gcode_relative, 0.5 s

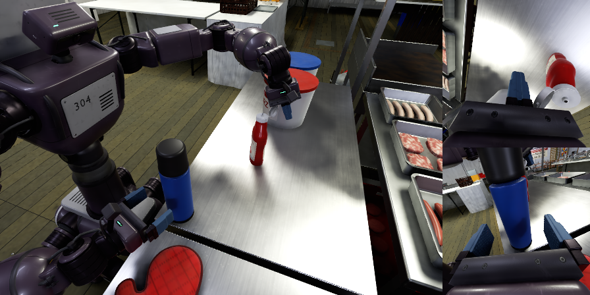R 477 -182 129, 33 94 0, 94 -33 0, 94. L 728 234 210, 39 -1 -92, -89 -27 -38, 0. Camera 744 -447 606, -26 72 -65, 94 35 2

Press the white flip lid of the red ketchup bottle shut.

T2 G91 G1 X-20.6 Y-7.8 Z11.4 A0.0 B0.0 C0.0 S0.2
